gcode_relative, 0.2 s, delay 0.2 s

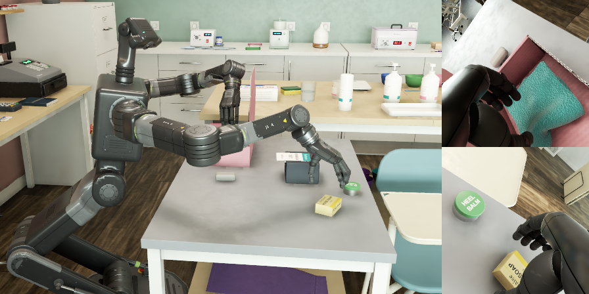R 631 -446 74, 1 -1 -100, 90 -43 1, 74, tips 15 2 124, 21 91 125, 4 91 125, -13 91 122, -28 92 108. L 440 60 119, 11 -4 -99, 48 88 2, 45, tips 15 -17 124, 21 -77 125, 4 -77 125, -12 -77 122, -27 -79 109. Base. Camera 35 -1712 651, 20 93 -32, 98 -21 -1

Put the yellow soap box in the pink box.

T1 G91 G1 X-3.5 Y-18.3 Z-4.1 A0.0 B-0.2 C-8.1 S74.2
T2 G91 G1 X0.0 Y0.0 Z0.0 A0.0 B0.0 C0.0 S45.2
